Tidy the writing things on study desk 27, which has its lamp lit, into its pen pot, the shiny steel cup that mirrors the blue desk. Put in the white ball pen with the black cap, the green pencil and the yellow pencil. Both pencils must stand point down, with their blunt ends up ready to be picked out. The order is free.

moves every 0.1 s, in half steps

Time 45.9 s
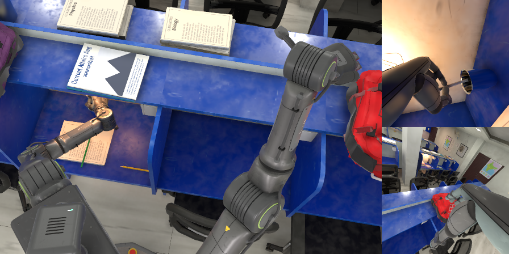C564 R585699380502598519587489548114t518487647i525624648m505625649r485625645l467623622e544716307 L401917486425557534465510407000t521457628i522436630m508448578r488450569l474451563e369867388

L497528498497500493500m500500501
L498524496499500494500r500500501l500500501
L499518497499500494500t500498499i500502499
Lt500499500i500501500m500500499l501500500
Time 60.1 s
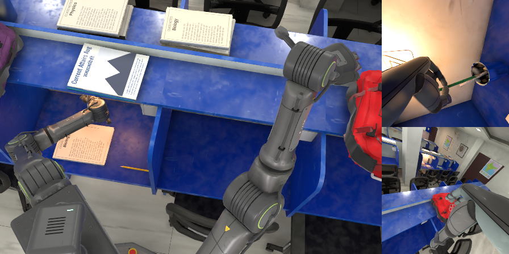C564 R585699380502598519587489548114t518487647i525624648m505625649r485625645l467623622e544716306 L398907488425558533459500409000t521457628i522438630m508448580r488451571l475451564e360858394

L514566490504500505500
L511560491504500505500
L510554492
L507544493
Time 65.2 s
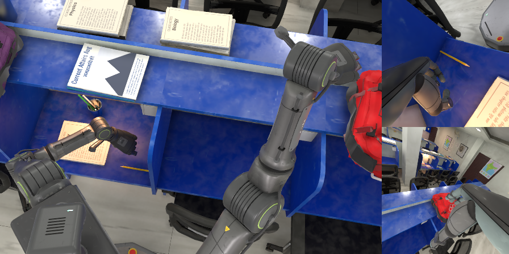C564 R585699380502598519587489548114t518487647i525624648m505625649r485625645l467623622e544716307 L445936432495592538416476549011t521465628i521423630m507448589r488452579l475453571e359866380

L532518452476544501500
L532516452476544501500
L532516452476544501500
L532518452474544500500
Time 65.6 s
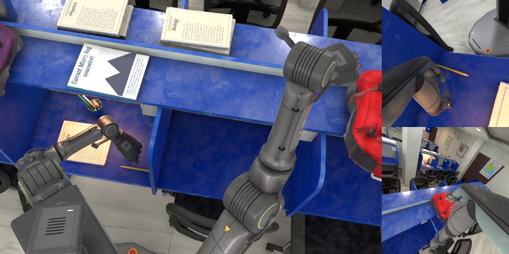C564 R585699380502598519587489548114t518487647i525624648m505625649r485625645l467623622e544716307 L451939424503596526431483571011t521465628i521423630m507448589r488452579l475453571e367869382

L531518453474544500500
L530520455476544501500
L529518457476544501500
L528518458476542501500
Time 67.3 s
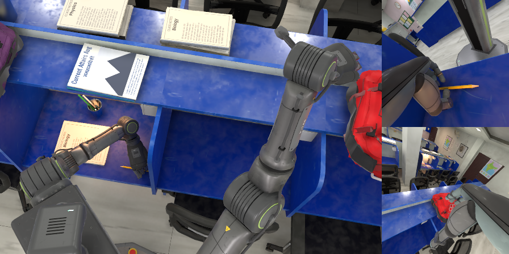C564 R585699380502598519587489548114t518487647i525624648m505625649r485625645l467623622e544716307 L460947409509600497471505596011t521465628i521423630m507448589r488452579l475453571e392875385

L498512499
L498512499
L499512497
L499512497
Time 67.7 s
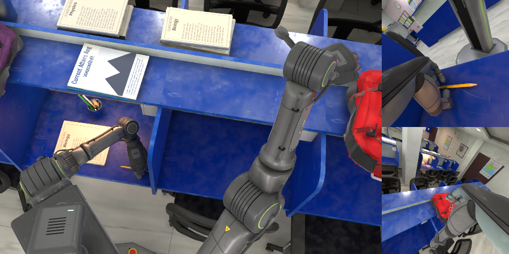C564 R585699380502598519587489548114t518487647i525624648m505625649r485625645l467623622e544716307 L460949409509600497471505596011t521465628i521423630m507448589r488452579l475453571e392875385

L499512497
L499512497
L499512497
L499496497
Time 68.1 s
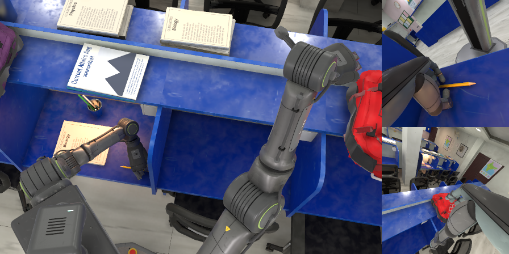C564 R585699380502598520587489548114t518487647i525624648m505625649r485625645l467623622e544716307 L460951410509600497471505596011t521465627i521423629m507448589r488452579l475453571e393875384

Lt500501501
L499496497
hold
hold
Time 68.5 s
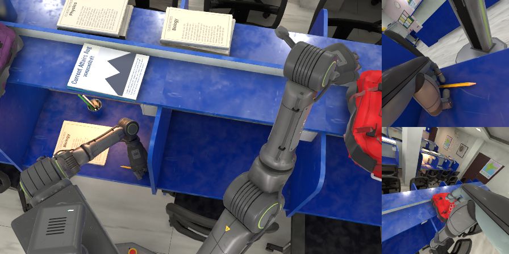C564 R586699381502598519587489548114t518487647i525624648m505625649r485625645l467623622e544716307 L460951409509600497471505596011t521465628i521423630m507448589r488452579l475453571e393876384

Lt500501501
Lt500498500i500502500
Lt500495500i500505500
hold
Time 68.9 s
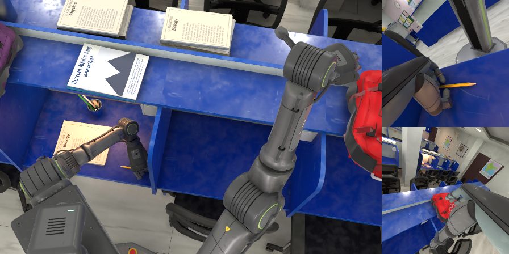C564 R585699380502598520587489548114t518487647i525624648m505625649r485625645l467623622e544716307 L460951409509600497471505596009t521463628i521424630m507449588r488452579l475453571e393876384

Lt500497500i501505500
Li501505500
L499498497t500499500i501505500
L499500497t500498500i500505500
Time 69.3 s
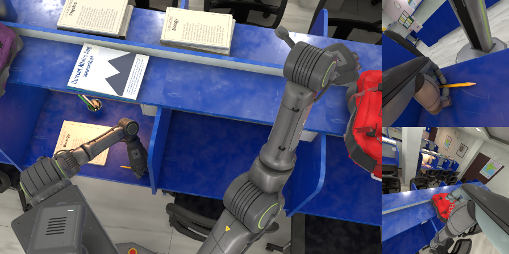C564 R585699380502598519587489548114t518487647i525624648m505625649r485625645l467623622e544716307 L460951409509600497471505596003t521460628i522431630m507449588r488452579l475453571e393876384

L499504497t500497500i500505500
Lt500496500i500505500
Lt500496500i501505500
L498506499t500501500i500501500
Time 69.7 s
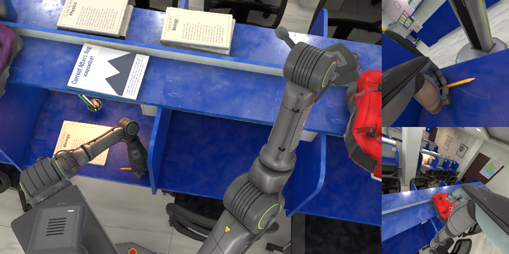C564 R585699380502598520587489548114t518487647i525624648m505625649r485625645l467623622e544716307 L460951409509600497471505596000t521456628i522435630m507449588r488452579l475453571e393876384

L498504499t500499499i500501499m500500499r500500499l500500499
Lt500498498i500503498m500500496r500500496l500500497
Ll501500497
Lt501497499m500500496r500500496l501499497
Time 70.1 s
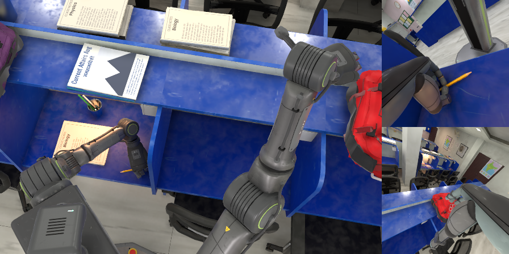C564 R585699380502598519587489548114t518487647i525624648m505625649r485625645l467623622e544716307 L460951409509600497471505596000t521456627i522436628m507449585r488452576l475453568e393876384

Lm500500496r500500497l501499497
Lm500500496r500500497
Lm500500496r500499497l500500497
Lm500500496r500499497
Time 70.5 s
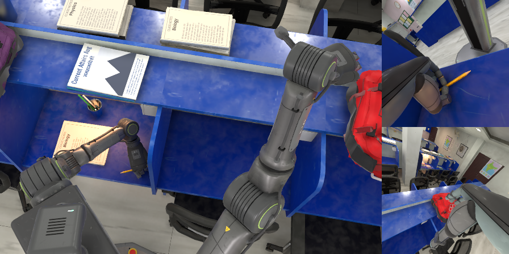C564 R585699380502598519587489548114t518487647i525624648m505625649r485625645l467623622e544716307 L460951409509600497471505596000t521456627i522436628m508448580r488452572l475452565e393876384

Lm500500496r500499497l500499497
hold
L497496501m500499498r500499497l500499498
L495490504503498499500
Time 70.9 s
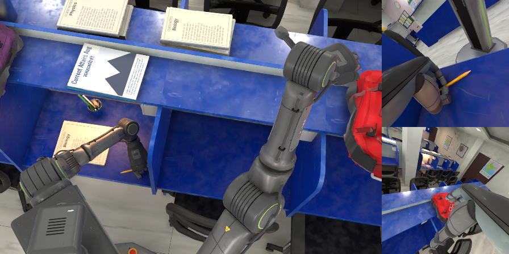C564 R585699380502598519587489548114t518487647i525624648m505625649r485625645l467623622e544716307 L460951409509600497471505596000t521456627i522436628m508448576r488451569l474451562e393876384

L490480515508492498500
L485468526514486497500t500497499i500504499m500499499r500498499l500499499
L478456541519480496500i501504499
L472450553526474493500r499498499
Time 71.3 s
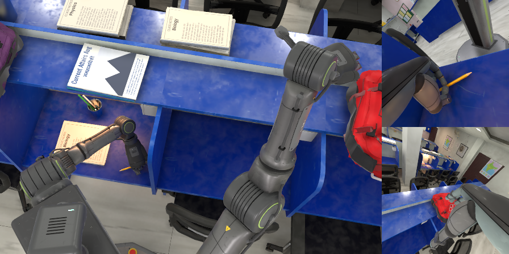C564 R585699381502598519587489548114t518487647i525624648m505625649r485625645l467623622e544716307 L458947414509599504465500594000t521456627i522437629m508447575r488449567l474450561e387874385

L467446560529470493500t501496499i501504498
L464444565532468492500t500496499
L464442565533466490500
L462442564533466490500
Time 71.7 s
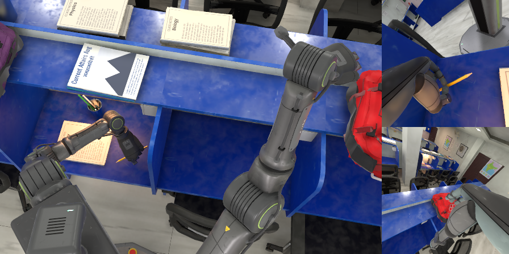C564 R585699380502598519587489548114t518487647i525624648m505625649r485625645l467623622e544716307 L453938425511597522449486585000t521455627i523437629m508447575r488449566l474450560e373869387

L462442561533466490500
L462444561533466490500
L461446558533466490500
L461448558533466490500
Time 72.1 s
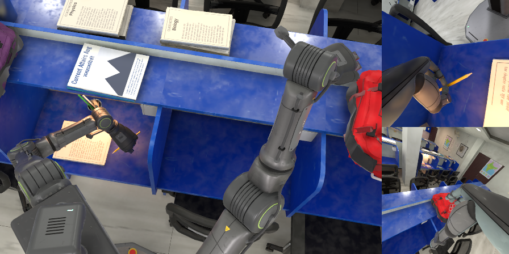C564 R585699380502598519587489548114t518487647i525624648m505625649r485625645l467623622e544716306 L447929437509591541433475570000t521455627i523437630m508447575r488449566l474450560e359861389

L461450556534466492500
L461450556534468492500
L460454553534468492500
L459456552534468492500
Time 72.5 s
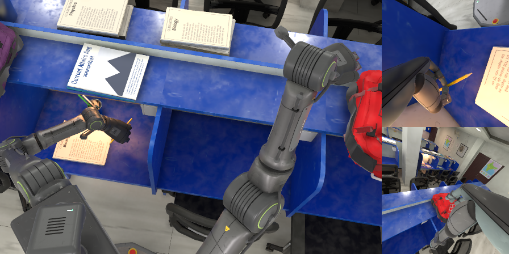C564 R585699380502598519587489548114t518487647i525624648m505625649r485625645l467623622e544716306 L440921447504582557420468551000t521455627i523437630m508447575r488449566l474450560e349854388

L459458552534466492500
L460460550534466492500
L461464548534466492500
L459468547534466492500
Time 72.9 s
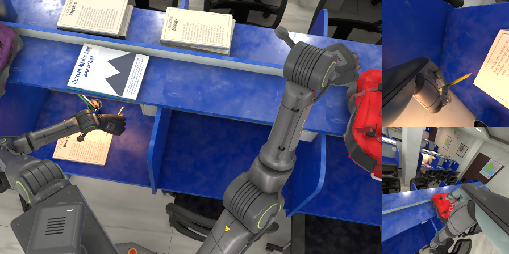C564 R585699380502598519587489548114t518487647i525624648m505625649r485625645l467623622e544716306 L433914456495570571411465528000t521455627i523437630m508447575r488449566l474450560e343850386

L460470546536466493500
L459472544536466493500
L460474543536466493500
L461476541536464493500
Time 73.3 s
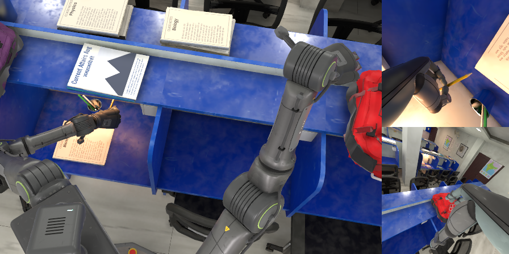C564 R585699380502598519587489548114t518487647i525624648m505625649r485625645l467623622e544716306 L426909464483557581406466505000t521455627i523437630m508447575r488449566l474450560e340850383

L462480539534464492500
L462484539533464493500
L462486539535466494500
L463488538535464494500
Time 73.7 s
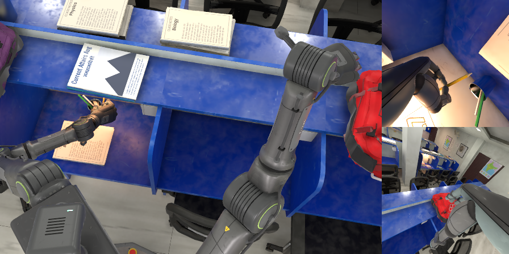C564 R585699380502598519587489548114t518487647i525624648m505625649r485625645l467623622e544716306 L420906472470543585406472481000t521455627i523437630m508447575r488449566l474450560e342855378

L464490536535464494500
L465492534535464494500
L465494534535464494500
L466496533535464494500
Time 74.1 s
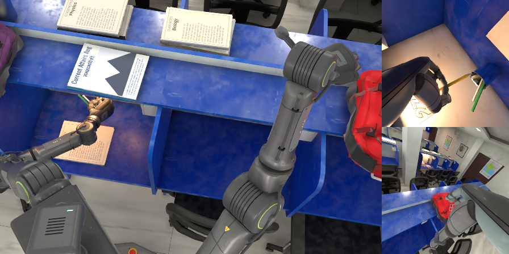C564 R585699380502598519587489548114t518487647i525624648m505625649r485625645l467623622e544716306 L413904478454529584411481458000t521455627i523437630m508447575r488449566l474450560e347861375

L467496531533466493500
L470496531533466493500
L472496527530470494500
L478498522527474496500
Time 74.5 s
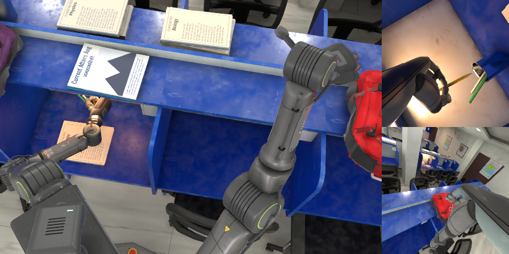C564 R585699380502598519587489548114t518487647i525624648m505625649r485625645l467623622e544716307 L407903483441517578420494441000t521455627i523437630m508447575r488449566l474450560e355866374

L484498513518482498500
hold
hold
hold
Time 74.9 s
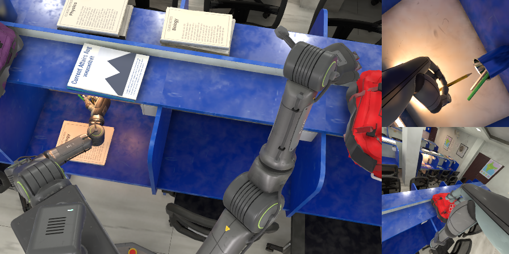C564 R585699380502598519587489548114t518487647i525624648m505625649r485625645l467623622e544716307 L405903485435512575425499434000t521455627i523437630m508447575r488449566l474450560e359868374

L499498497
hold
L498502499501498498500
L496514502501498496500
L493528507500498493500
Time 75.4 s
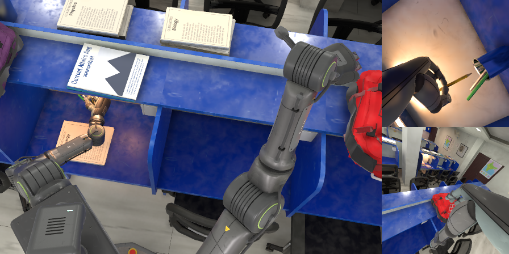C564 R585699380502598519587489548114t518487647i525624648m505625649r485625645l467623622e544716307 L405904486434512574425500434000t521455627i523437630m508447575r488449566l474450560e360869374

L491544511498500489500
L489556512496500488500
L492562509493500488500
L496560507492500490500
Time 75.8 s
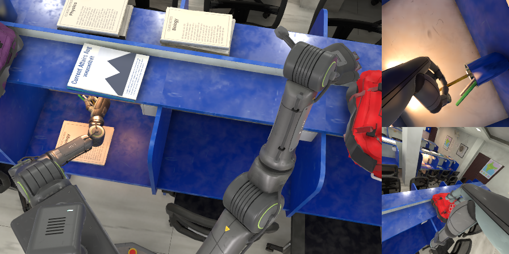C564 R585699380502598519587489548114t518487647i525624648m505625649r485625645l467623622e544716307 L404912488435518574425503433000t521455627i523437630m508447575r488449566l474450560e362870374

L501554503494500491500
L502546501494500494500
L503540499494500494500
L502534497
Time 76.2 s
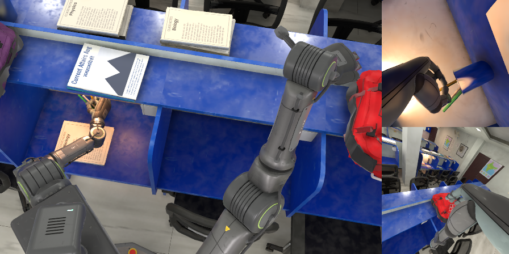C564 R585699380502598519587489548114t518487647i525624648m505625649r485625645l467623622e544716307 L404921488436523573426504433000t521455627i523437630m508447575r488449566l474450560e366871375

L501526498
L501520498498500499500t501498499i500503498
L501510498498500499500t500499500i500501500
Lt500501500i500499500
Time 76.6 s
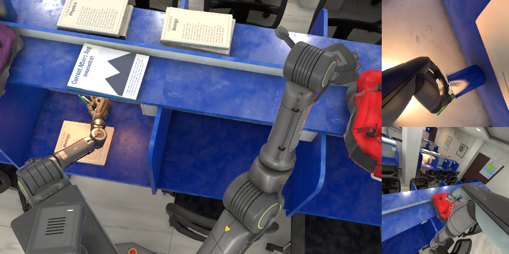C564 R585699380502598519587489548114t518487647i525624648m505625649r485625645l467623622e544716307 L404925489436524573426504433000t521456628i522437630m508447575r488449566l474450560e368872375

hold
L499498497t500501500i500499500
Lt500502500i500498500
Lt500504500i499494500m500501505r500502504l501502504
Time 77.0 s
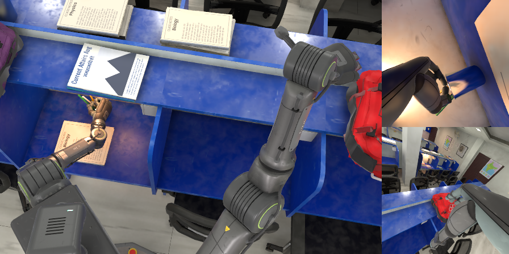C564 R585699380502598519587489548114t518487647i525624648m505625649r485625645l467623622e544716307 L404926489436525573426504433000t521457628i522435630m508447575r488449566l474450560e368872375

Lt500506500i499492500m500501507l500502503
Li499493500m500500507r500502508l501502507
Lt500502500m500500507r500500505l500501504
Lm500501506r500500504
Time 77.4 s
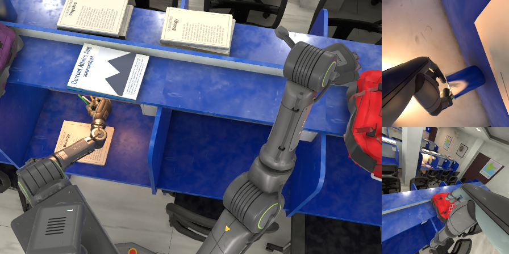C564 R585699380502598519587489548114t518487647i525624648m505625649r485625645l467623622e544716307 L404926489436525573426504433007t521462628i521427630m508447583r488451574l474453567e368872375

Lr500500502l501500502
Lm500500502r500500502l501500502
Lm500500501r500500502l501500502
Lm500500501r500500502l500500502
hold
Lr500501501l501501501
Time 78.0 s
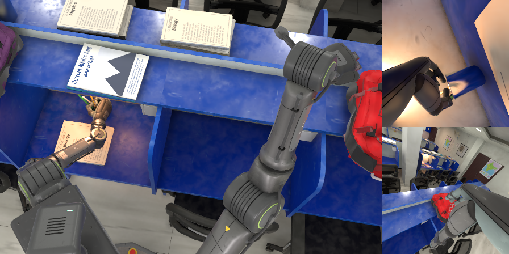C564 R585699380502598519587489548114t518487647i525624648m505625649r485625645l467623622e544716307 L404926489436525573426504433007t521462628i521426630m508449588r488452578l475454571e368872375

Lr500501501
Lt500501501i500499500
L506488487t500503501i499497500
L519478472t500501500i500499500
L529468449t500504500i499497500
L538464432t500501500i500499500
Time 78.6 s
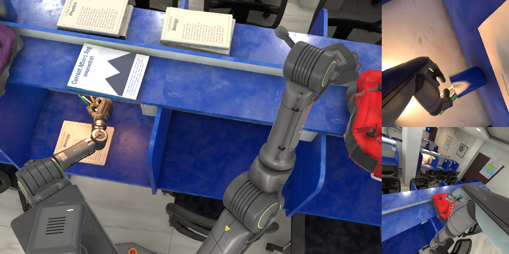C564 R585699381502598519587489548114t518487647i525624648m505625649r485625645l467623622e544716307 L407924485436525573426504433010t521464628i521424630m508449588r488452579l475454571e367873372

L539466416t500504500i500496500
L537472407t500502500i500499500
L533478407t499504500i499496500
L531480410t500502500i500499500
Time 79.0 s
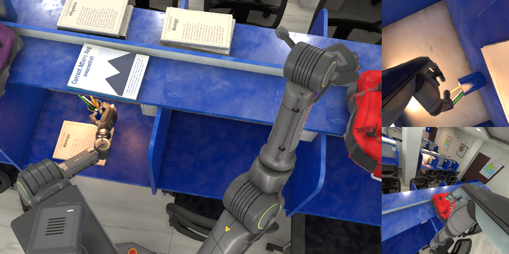C564 R585699380502598519587489548114t518487647i525624648m505625649r485625645l467623622e544716306 L413919471436525573426504433015t520468628i521421630m508449588r488452579l475454571e367876361

L528482422t500503500i500496500
L525484433t499506500i499494499
L519488453t499509501i499491501
Lt498510507i498490507
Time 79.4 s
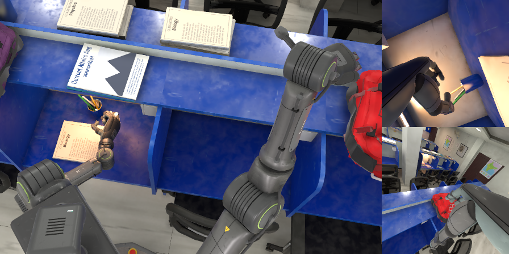C564 R585699380502598519587489548114t518487647i525624648m505625649r485625645l467623622e544716307 L417917460436525573426504433025t519474628i520414630m508449588r488452579l475454571e369879351

Lt498510513i499493511
Lt499510516i499490516
Lt500510512i500491512
Lt502508506i500494506
